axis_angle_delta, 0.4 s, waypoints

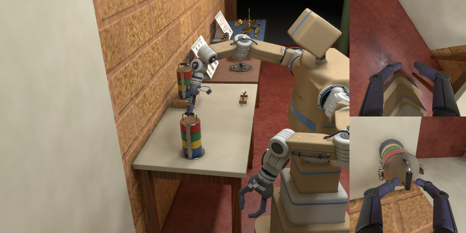R 587 -153 978, 26 30 -92, 16 92 35, 34, tips 0 -26 146, 0 25 146. L 385 437 860, 43 4 -90, 64 -71 28, 25, tips 0 21 145, 0 -20 146. Base. Camera 527 1396 1722, 8 -89 -44, -100 -4 -9

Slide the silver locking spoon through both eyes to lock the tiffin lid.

right position: -2.5 -0.1 5.2; rotation: -0.11 -0.97 -0.22 0.1; gripper: 3.4; thumb: 0.0 0.0 0.0; index: 0.0 0.0 0.0
left position: 0.0 0.0 0.0; gripper: 2.5; thumb: 0.0 0.1 0.0; index: 0.0 0.0 0.0
base: 0.0 0.0 0.0
